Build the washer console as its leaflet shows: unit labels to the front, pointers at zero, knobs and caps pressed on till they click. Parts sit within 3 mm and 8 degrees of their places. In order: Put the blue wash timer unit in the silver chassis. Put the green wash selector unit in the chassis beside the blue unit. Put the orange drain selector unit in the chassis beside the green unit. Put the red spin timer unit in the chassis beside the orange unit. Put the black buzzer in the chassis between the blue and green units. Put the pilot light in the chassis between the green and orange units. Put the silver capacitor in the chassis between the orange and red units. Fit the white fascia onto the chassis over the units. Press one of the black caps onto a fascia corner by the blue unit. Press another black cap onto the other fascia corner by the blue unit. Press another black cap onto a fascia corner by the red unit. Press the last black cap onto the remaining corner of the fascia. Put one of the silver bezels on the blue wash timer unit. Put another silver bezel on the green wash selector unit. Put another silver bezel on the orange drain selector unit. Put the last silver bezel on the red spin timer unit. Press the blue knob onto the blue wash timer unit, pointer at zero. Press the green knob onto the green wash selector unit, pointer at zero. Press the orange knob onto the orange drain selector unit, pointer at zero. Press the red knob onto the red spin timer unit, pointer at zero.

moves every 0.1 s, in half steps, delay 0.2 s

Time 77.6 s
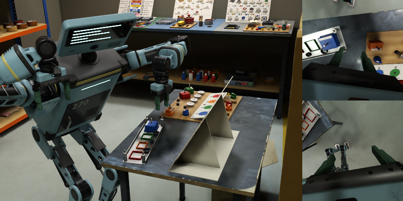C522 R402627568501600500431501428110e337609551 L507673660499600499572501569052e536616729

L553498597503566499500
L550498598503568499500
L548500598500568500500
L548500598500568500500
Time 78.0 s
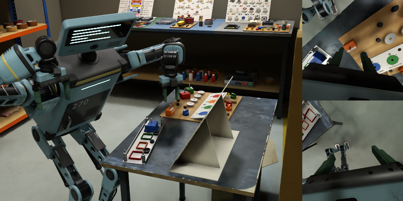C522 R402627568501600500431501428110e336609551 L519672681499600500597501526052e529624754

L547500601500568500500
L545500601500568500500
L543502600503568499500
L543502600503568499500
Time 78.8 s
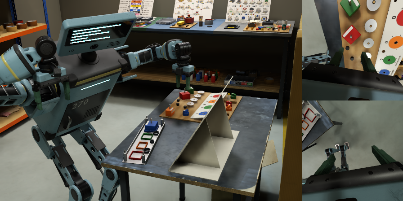C522 R402626568501600500431501428110e336609551 L538673724499600499573500432052e500639786

L540504590501560498500e461476519
L532504572501548498500e474480512
L521506546500532500500
L512506524500518500500
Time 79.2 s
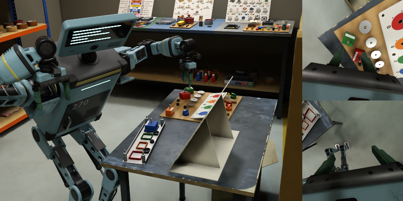C522 R402627568501600500431501428110e336609551 L547674745500600499535499406052e489634792

hold
hold
hold
hold
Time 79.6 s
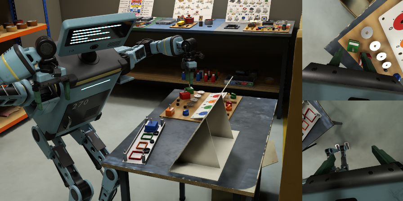C522 R402627568501600500431501428110e336609551 L549675749500600499524499403052e487633793

L500508500
L501516498
L501528498
L501538498
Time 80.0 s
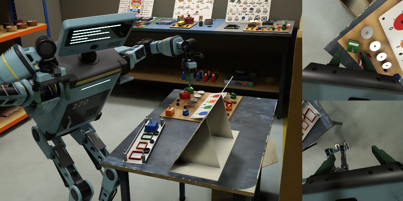C522 R402627568501600500431501428110e336609551 L549676749500600499524499403052e487633793

L500542500501502498500
L500536500
L500526500500500500500
L500516500500500500460
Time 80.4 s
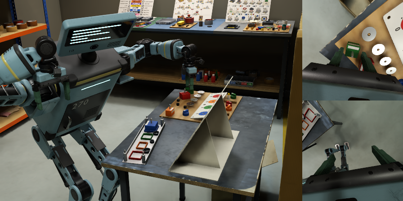C522 R402627568501600500431501428110e336609551 L549684749500600500524500403052e486633793

L500508500500500500460
L500502500500500500460
L500500500500500500490
L500498500500500500490
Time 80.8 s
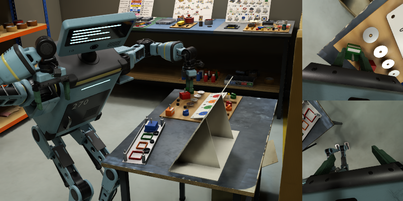C522 R402627568501600500431501428110e336609551 L549687749500600500524500403039e486632794

L500482500500500500490e500508500
L497460497500498500500
L491438479500488500500
L482424459500476500500
L470432437500464500500
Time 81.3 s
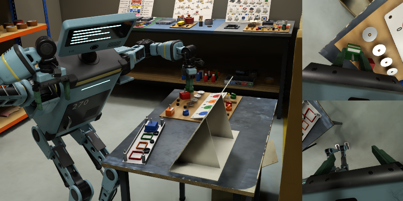C522 R402627568501600500431501428110e336609551 L549683749501600500524499403039e486633794

L462446421500454500500
L458460413499450502500
L458470409499448502500
L457478406499446502500
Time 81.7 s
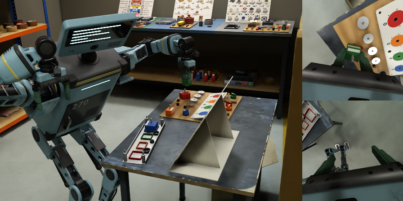C522 R402627568501600500431501428110e336609551 L543668736501600500548499412039e491631791

L454484407500446500500
L454488407500446500500
L453490405498444499500
L455494406498444499500
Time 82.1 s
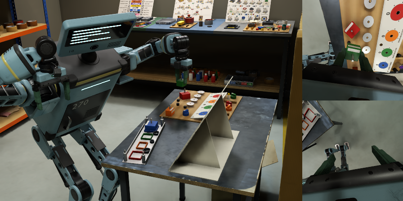C522 R402627568501600500431500428110e336609551 L534663717501600500578500438039e503630784

L455496406499444502500
L455498406499444502500e573502410
L453500405500444500500e568496402
L455502406500446500500e559492396
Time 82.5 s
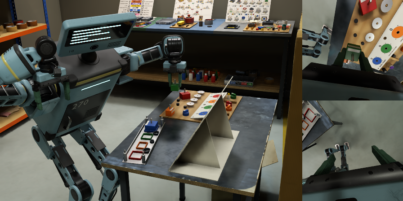C522 R402627568501600500431500428110e336609551 L523662696500600500597500474039e519631769

L455504406498446499500e550496391
L455506406498444499500e542498385
L453508405500444500500e534496382
L455510406500444500500e523494383
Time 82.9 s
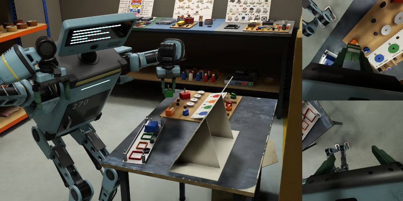C522 R402627568501600500431500428110e336609551 L514662676500600500599500515039e533630746

L455512406498444499500e513492387
L454514407498444499500
L454518407498446499500
L456522408500446500500
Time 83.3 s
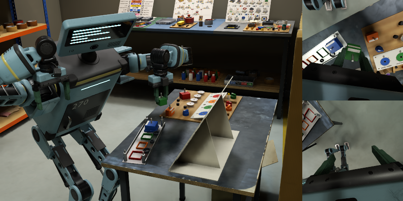C522 R402626568501600500431500428110e336609551 L504664655500600500584500554039e538629721

L457526411500446500500
L457532411498448499500
L457538415498452499500e475508415
L466550431498460499500e477514436
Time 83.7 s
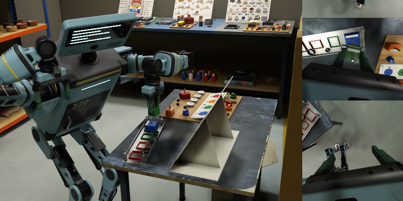C522 R402627568501600500431500428110e336609551 L494669635500600501556499583039e536629697

L478558451498470499500
L488550474497484501500
L497534492
L502516501500500500500
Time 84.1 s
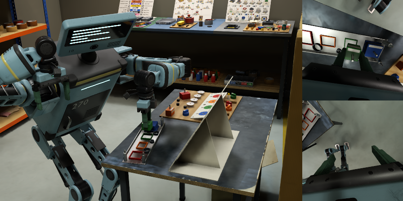C522 R402627568501600500431501428110e336609551 L486679620500600501529499596039e531633682

hold
hold
L500500500
hold
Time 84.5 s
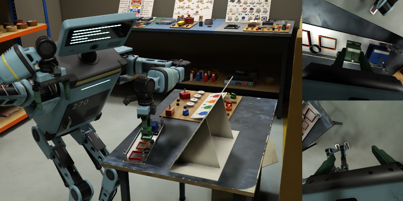C522 R402627568501600500431501428110e336609551 L486684619500600500527500596039e531635681

L500502500
L500504500
L499508502
L499508502
L500508500
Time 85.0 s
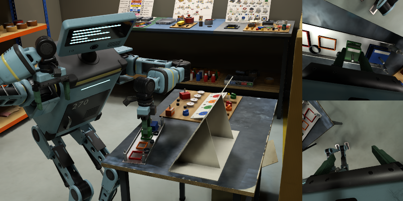C522 R402627568501600500431501428110e336609551 L486685619500600500527500596039e531636681

L500508500
L500510500
L500508500
L500506500
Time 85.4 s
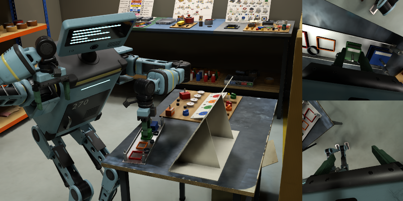C522 R402627568501600500431501428110e336609551 L486687619500600500527500596039e531637681

L500506500
hold
hold
L500500500
hold
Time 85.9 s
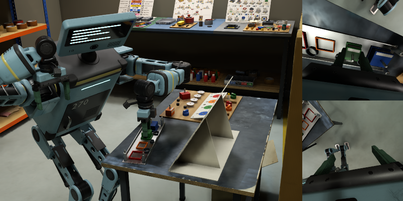C522 R402627568501600500431501428110e336609551 L486688619500600500527500596039e531638681

hold
hold
L500500500500500500510
L500500500500500500509
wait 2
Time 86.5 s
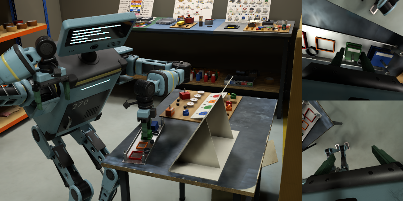C522 R402627568501600500431501428110e336609551 L486688619500600500527500596049e531638681

L500494500500500500510
L500478500
L503456508
L512432524
L525426546500504500500
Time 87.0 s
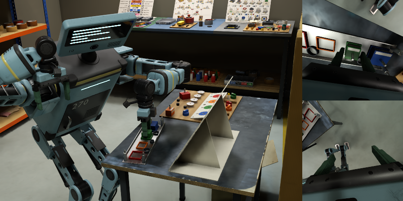C522 R402627568501600500431501428110e336609551 L486686619500600500527500596048e531637681

L537442570500508500500
L546466586500508500500
L550482594502508501500
L551492597502508501500
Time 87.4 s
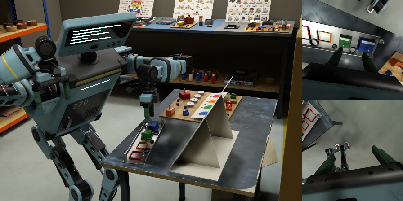C522 R402627568501600500431501428110e336609551 L491672628500600499530500595058e535630691

L551498597500508500500e509500621
L550504598502510501500
L550510598502510501500
L548514593502508501500
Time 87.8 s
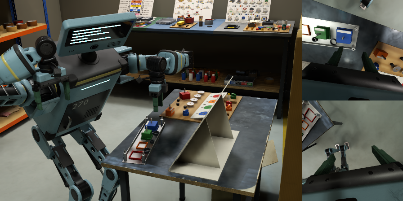C522 R402627568501600500431501428110e336609551 L502670649500600499536501593058e538630716

L544516585500508500500
L537516572500506500500
L526514549503504499500
L515510527
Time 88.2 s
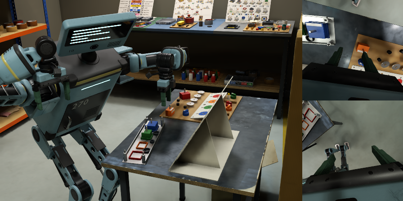C522 R402627568501600500431501428110e336609551 L512672669500600499542501591058e534633742

L505506510500502500500
hold
hold
L501508498
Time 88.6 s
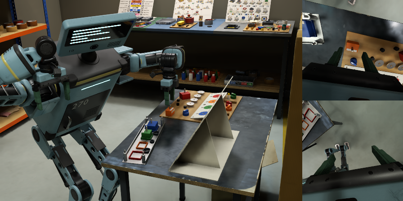C522 R402627568501600500431501428110e336609551 L516675676500600500544500590058e531633751

L503518499
L503530499
L500538500
L500540500
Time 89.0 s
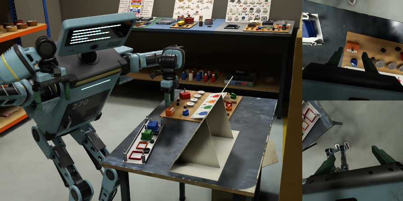C522 R402627568501600500431501428110e336609551 L516676676500600500544500590058e531634751

L500538500
L500526500
L500516500500500500460
L500508500500500500460
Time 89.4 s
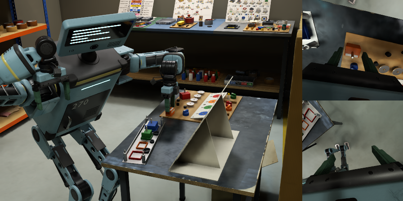C522 R402627568501600500431501428110e336609551 L516685676500600500544500590058e530637752

L500502500500500500460
L500500500500500500460
L501498498500500500490
L497484492500506500490e505490491
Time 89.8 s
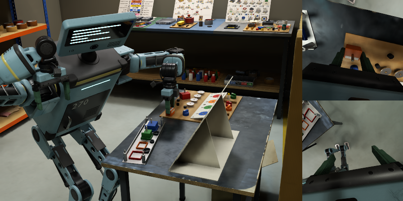C522 R402627568501600500431501428110e336609551 L516687676500600500544500590045e530637752

L493468485500516500490
L484458464501540498500
L475458443500560500500
L470462433500570500500
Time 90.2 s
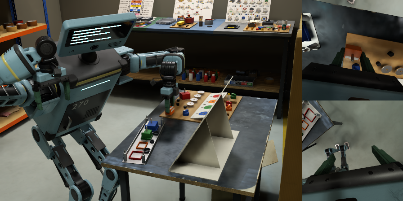C522 R402627568501600500431501428110e336609551 L515684675500600500549500587045e531636750

L470468433500572500500
L469472435500572500500e516486414
L469476435499572502500
L469480435499572502500
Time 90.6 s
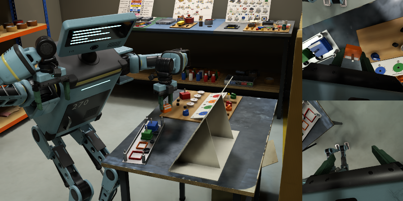C522 R402627568501600500431501428110e337609551 L510675661500600500585500553045e537634732

L469482435500572500500
L470482433500572500500
L468484432500572500500e494480425
L469488435498572499500e488464431
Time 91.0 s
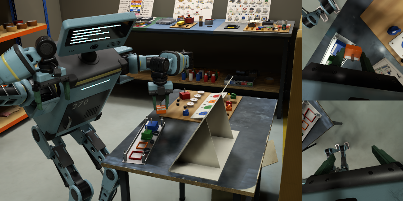C522 R402627568501600500431500428110e336609551 L503671647500600500600500501045e539633713

L469490435498572499500e485474432
L469492435499572502500
L469494435499572502500
L469496435498572499500
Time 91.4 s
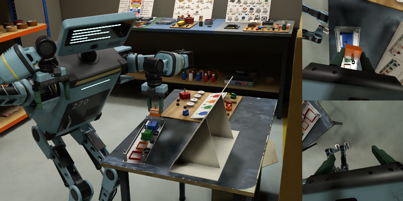C522 R402626568501600500431501428110e336609551 L496668633500600500586500449045e536627697

L469500435498572499500
L469506435500572500500
L469512435500572500500
L469522435500572500500
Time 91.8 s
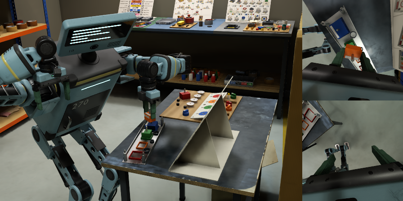C522 R402627568501600500431501428110e336609551 L489667618500600500547500412045e531628682

L470534437500570500500
L476552446500560500500
L483564459497544501500
L491556477497526501500
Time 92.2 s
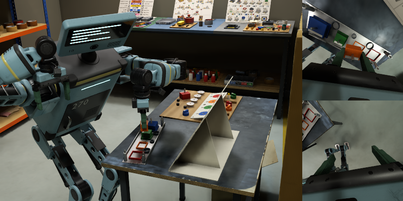C522 R402627568501600500431500428110e336609551 L483672604500600500495500400045e523631668

L496538494
L498518499
hold
L500498500500500500500
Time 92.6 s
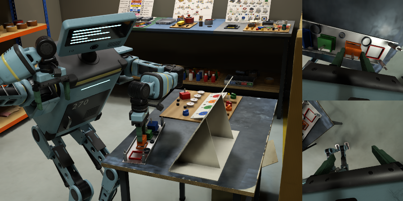C522 R402627568501600500431501428110e336609551 L480683598500600500473499404045e520637664

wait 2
L502500501
hold
L502500501
hold
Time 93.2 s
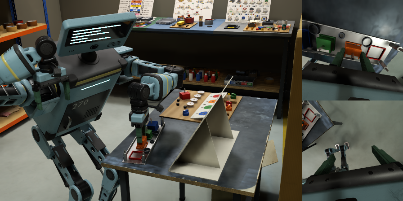C522 R402627568501600500431501428110e336609551 L480684598500600499474499404045e521637664

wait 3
L499500502499500497500
L497502501
L498504499
L500508500
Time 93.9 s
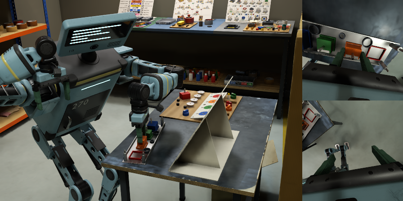C522 R402627568501600500431501428110e336609551 L481684599501600499474499404045e521637664

L500510500
L500508500
L500506500
L500504500
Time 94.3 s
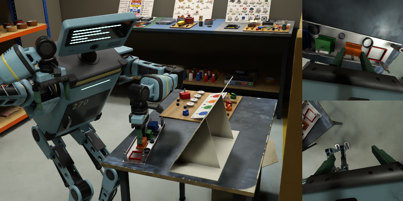C522 R402627568501600500431501428110e336609551 L480686599501600499474499404045e521638664

hold
hold
L500502500498500499510
L500502500498500499509
hold
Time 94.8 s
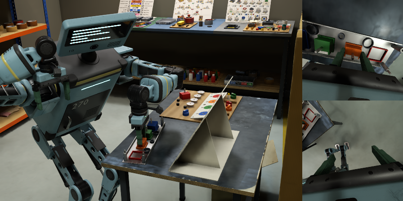C522 R402627568501600500431501428110e336609551 L480686599501600499474499404048e521638664

hold
L502490501
L502472501
L506450513500494500500
L514432535500484500500e522458528
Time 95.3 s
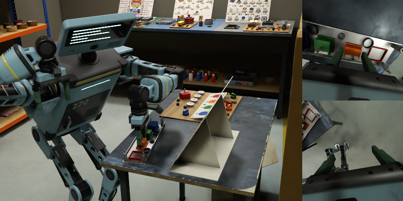C522 R402627568501600500431501428110e336609551 L480686599501600498474499404054e521638665

L527430559500474500508
L537444578499464502500
L541462589502458501500e543460583
L543472594502456501500e542462593
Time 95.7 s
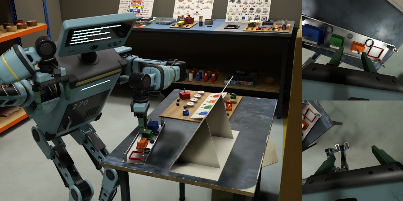C522 R402627568501600500431501428110e336609551 L484673606502600498484498401055e525631670

L543480596502454501500e538478598
L545488596502454501500e534494603
L546490597500454500500e526496606
L544492598502454501500e520500610
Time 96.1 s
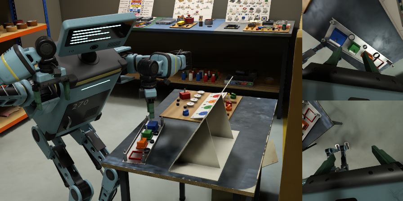C522 R402627568501600500431501428110e336609551 L493666626501600499517498401062e534625690

L544494598502454501500e512502614
L546498599502454501500e504504619
L546500599500454500500
L544502598500454500500
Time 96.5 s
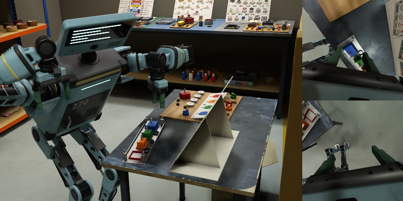C522 R402626568501600500431501428110e336609551 L502664647502600499549498413062e538624714

L545504596502454501500
L545504596502456501500
L546506597500456500500
L544508598500454500500
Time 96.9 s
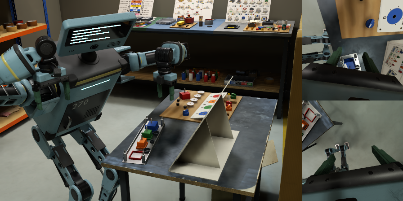C522 R402627568501600500431501428110e336609551 L512665668502600499576498435062e535627740

L544508598502454501500
L545510596502454501500
L545510596500456500500
L545512596500456500500
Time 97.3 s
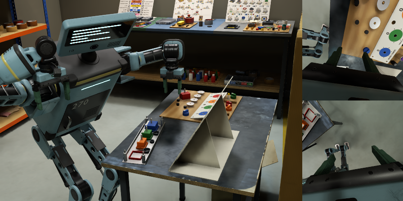C522 R402627568501600500431501428110e336609551 L522666689501600500594499465062e523630764

L545514596500454500500
L545516596502454501500e431510557
L542518591502458501500e441512542
L539518583500460500500e446508535
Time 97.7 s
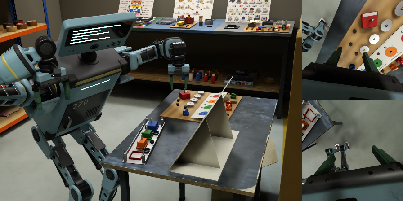C522 R402627568501600500431501428110e336609551 L531669710501600499600499498062e507632782

L530518567501468498500e459500523
L520516544501480498500e476504512
L511512521500490500500e490504505
Le494498504
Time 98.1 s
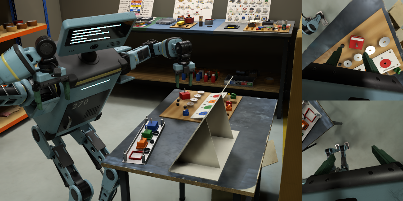C522 R402627568501600500431501428110e336609551 L540673728500600499596500527062e495633789

hold
hold
L500500500
hold
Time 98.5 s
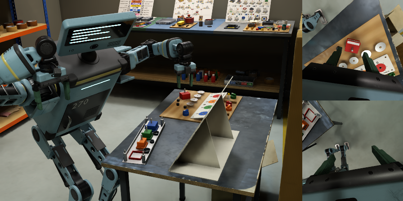C522 R402626568501600500431501428110e336608551 L541674731500600499595500532062e493634790

hold
L498498499
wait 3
L500508500
L500518500
